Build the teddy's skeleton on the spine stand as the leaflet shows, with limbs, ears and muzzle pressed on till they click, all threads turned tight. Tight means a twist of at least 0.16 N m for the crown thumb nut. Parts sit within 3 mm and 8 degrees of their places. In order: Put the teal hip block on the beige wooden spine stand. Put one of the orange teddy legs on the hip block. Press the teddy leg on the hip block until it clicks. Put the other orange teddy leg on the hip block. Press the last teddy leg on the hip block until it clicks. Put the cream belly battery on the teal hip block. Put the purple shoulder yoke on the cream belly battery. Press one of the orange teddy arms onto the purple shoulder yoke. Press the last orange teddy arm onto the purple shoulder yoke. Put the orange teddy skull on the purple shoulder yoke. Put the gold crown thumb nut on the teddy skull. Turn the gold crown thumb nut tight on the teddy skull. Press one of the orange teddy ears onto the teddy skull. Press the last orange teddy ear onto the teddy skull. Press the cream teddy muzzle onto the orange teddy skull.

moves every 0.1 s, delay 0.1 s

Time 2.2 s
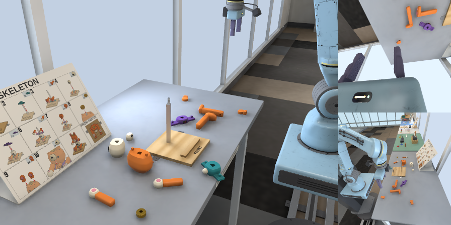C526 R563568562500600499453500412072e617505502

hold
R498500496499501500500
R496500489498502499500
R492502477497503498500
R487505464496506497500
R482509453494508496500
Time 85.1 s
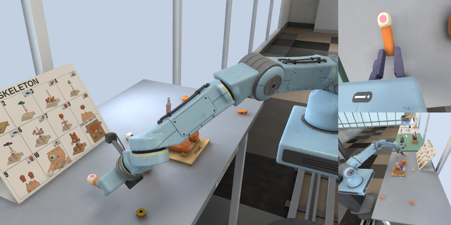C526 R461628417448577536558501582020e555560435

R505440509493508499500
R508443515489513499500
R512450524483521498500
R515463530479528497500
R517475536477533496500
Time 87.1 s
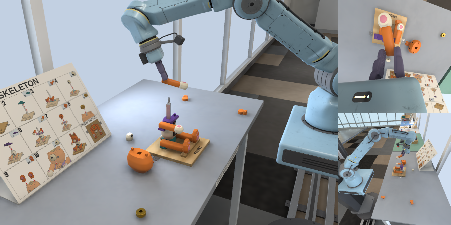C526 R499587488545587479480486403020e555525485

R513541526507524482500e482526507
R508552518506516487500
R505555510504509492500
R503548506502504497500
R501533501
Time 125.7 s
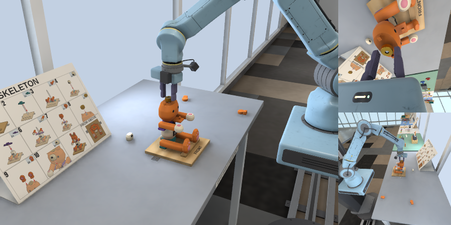C526 R503604487501600500588499452033e571507484

R502500506500446500500e501498520
R500500508500446500500e500499521
R499500508499447500500e499500521
R498500507499447500500
R496501506500446500500
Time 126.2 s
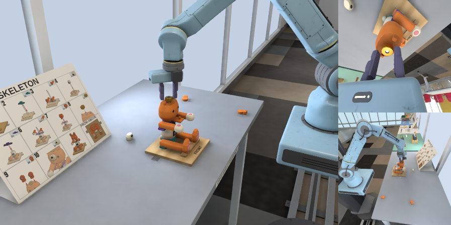C526 R503604490500600499587500550033e571507495

R495500505500447500500
R495500503500452500500
R496500502500463500500
R497501500500476500500e497506516
R498500499500488500500
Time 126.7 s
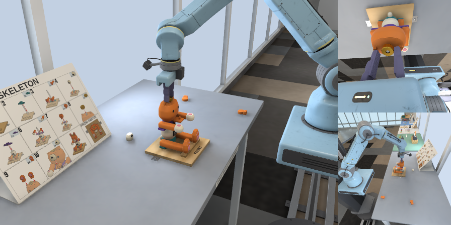C526 R501604492500600500526500596033e569510504

R499500499500497500482
hold
hold
hold
hold
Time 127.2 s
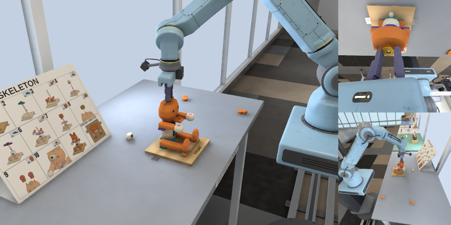C526 R501604491500600500524500597024e569510505

hold
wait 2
R501500499500512500500
R502500499500525500500
R503500498500537500500
R504500497499548500500
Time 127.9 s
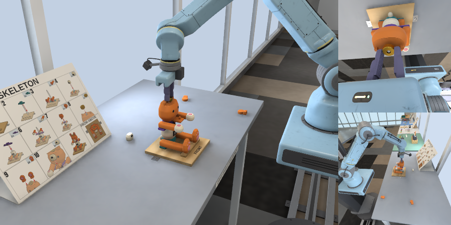C526 R501604491500600500547500588024e570509502

R504500496500553500500
R503500495500555500500
R502500494500554500500
R501500494500553500500
R500500494500554500500
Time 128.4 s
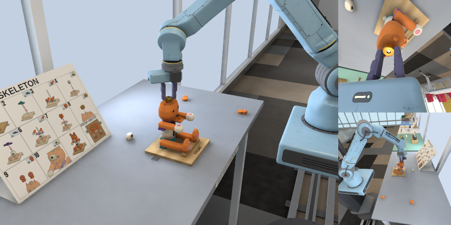C526 R503604489500600499600500508024e571507493

R499500494500554500500
R498500494500555500500
R497500495500554500500
R497500496500554500500e497504477
R496500497500554499500
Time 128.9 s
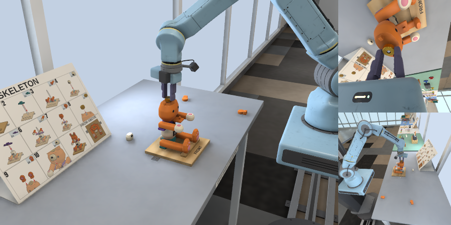C526 R501604486500600500559500419024e570508482

R495500498500555499500
R495500499500554500500
R495500500500553500500
R495500501500554500500
R496500502499555500500
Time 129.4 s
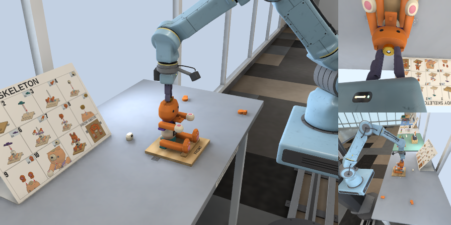C526 R498604486500600500462500408024e568512472

R496500503499555500500e495511479
R497501503500554499500
R498500504500555500500
R499501504500554500500
R500501504500553500500
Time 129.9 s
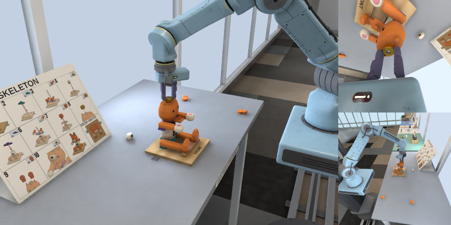C526 R497604489500600500401500486024e566518462

R501501504499554500500
R502501504499554500500
R503501503500555500500e497516479
R504501503500554500500
R504501502500554500500
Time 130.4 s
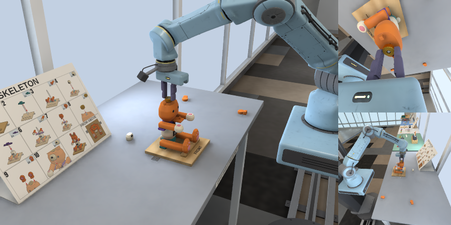C526 R498604491500600500437500577024e564526451

R505501501500554500500
R505501500500554500500
R505501499500554500500e497524478
R505501498500555500500e497527477
R505501497500554500500
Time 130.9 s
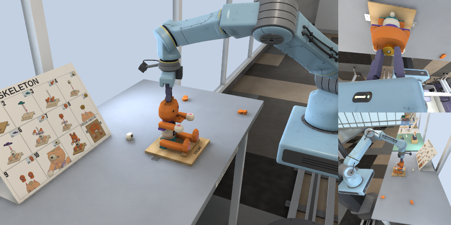C526 R501604492500600500532500595024e562537440

R504501496500554500500
R504501496500551500500
R503501496500542500500e495534484
R502501497500531500500e494537486
R501501498501517500500
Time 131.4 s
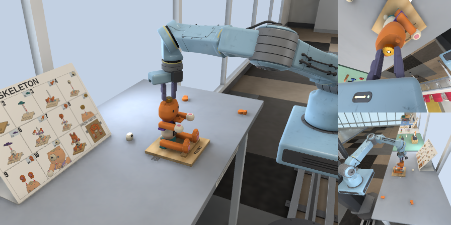C526 R502604490500600499594501533024e560553432

hold
hold
R500501500500499499510
R500501500500499499509
hold
